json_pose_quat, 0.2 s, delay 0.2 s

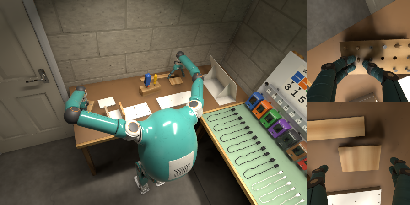R 593 -452 68, -11 -2 -99, -13 -99 3, 126, tips 0 -81 142, 12 80 143, -12 80 144. L 475 448 55, -1 7 -100, 82 -57 -5, 15, tips 0 17 146, 12 -15 147, -12 -15 147. Base. Camera -438 450 1234, 53 -36 -77, -43 -89 12
{"right": {"position": [0.593, -0.452, 0.068], "rotation": [0.011, 0.996, -0.066, -0.052], "gripper": 0.126, "thumb": [0.000, -0.081, 0.142], "index": [0.012, 0.080, 0.143], "middle": [-0.012, 0.080, 0.144]}, "left": {"position": [0.475, 0.448, 0.055], "rotation": [0.033, -0.887, -0.461, -0.009], "gripper": 0.015, "thumb": [0.000, 0.017, 0.146], "index": [0.012, -0.015, 0.147], "middle": [-0.012, -0.015, 0.147]}, "base": [0.000, 0.000, 0.000]}

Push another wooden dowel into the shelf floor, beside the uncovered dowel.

{"right": {"position": [0.593, -0.452, 0.067], "thumb": [0.000, -0.082, 0.142]}, "left": {"position": [0.475, 0.448, 0.054], "rotation": [0.034, -0.887, -0.461, -0.008], "gripper": 0.003, "thumb": [0.000, 0.010, 0.146], "index": [0.012, -0.009, 0.147], "middle": [-0.012, -0.008, 0.147]}}
